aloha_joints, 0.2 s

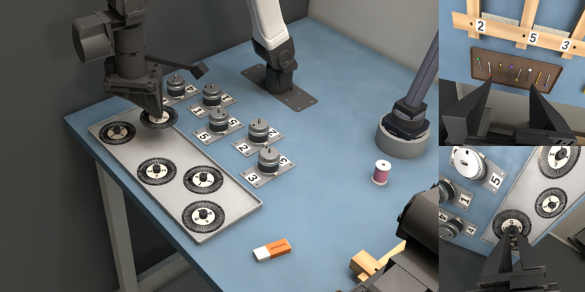R joints -7 18 94 67 90 38, 379 -309 873, 0 0 -100, 70 71 0, 14. L joints -1 26 77 79 86 -1, 397 296 907, -2 -7 -100, 0 100 -7, 75. Camera 815 428 1532, -47 -59 -66, -78 62 1
[-0.018, 0.446, 1.338, 1.378, 1.502, -0.023, 1.00, -0.114, 0.316, 1.647, 1.175, 1.569, 0.666, 0.18]

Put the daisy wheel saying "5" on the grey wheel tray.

[-0.018, 0.446, 1.338, 1.378, 1.502, -0.023, 1.00, -0.105, 0.378, 1.664, 1.098, 1.569, 0.698, 0.05]
